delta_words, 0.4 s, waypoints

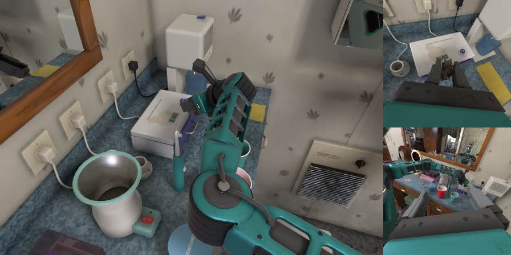R 502 237 426, -98 14 -10, -14 -35 92, 94. L -3 462 611, -52 63 58, 74 0 67, 29. Camera 630, 0 67 74, 100 0 0

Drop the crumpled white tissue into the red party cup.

R near 1 L right 61 up 2 near 151 tipnear 5 cw 8 tipright 3 close 6
